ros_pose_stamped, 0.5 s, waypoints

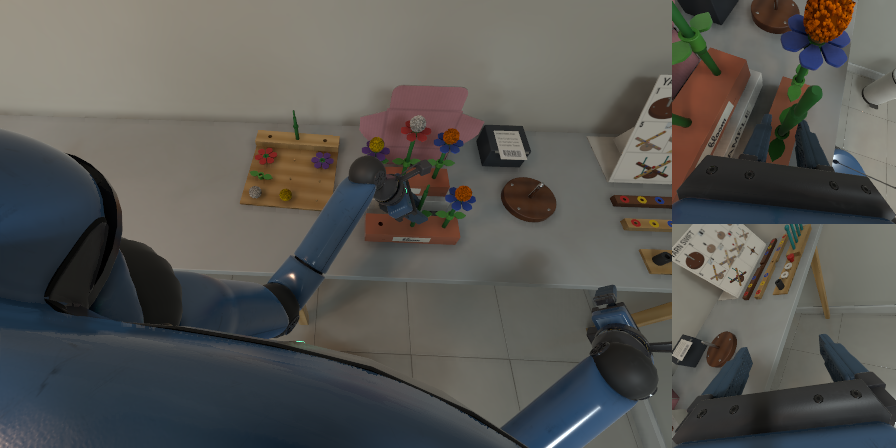R 454 -432 962, 71 -41 -57, -65 -70 -30, 94. L 563 0 916, 32 -56 -76, -87 -49 0, 35. Base. Camera 91 25 1604, 45 19 -87, 39 -92 0
right_pose: {position: {x: 0.4538, y: -0.4316, z: 0.9616}, orientation: {x: 0.798, y: -0.387, z: 0.460, w: 0.033}}
right_gripper: {position: 0.0940}
left_pose: {position: {x: 0.5630, y: 0.0000, z: 0.9160}, orientation: {x: 0.811, y: -0.473, z: 0.298, w: 0.173}}
left_gripper: {position: 0.0349}
base: {forward: 0.0000, left: 0.0000, turn_left: 0.000}

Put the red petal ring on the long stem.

right_pose: {position: {x: 0.4537, y: -0.4314, z: 0.9618}, orientation: {x: 0.798, y: -0.387, z: 0.460, w: 0.033}}
left_pose: {position: {x: 0.5197, y: 0.1559, z: 0.9613}, orientation: {x: 0.835, y: -0.421, z: 0.317, w: 0.158}}
left_gripper: {position: 0.0749}
base: {forward: 0.0000, left: 0.0001, turn_left: 0.000}
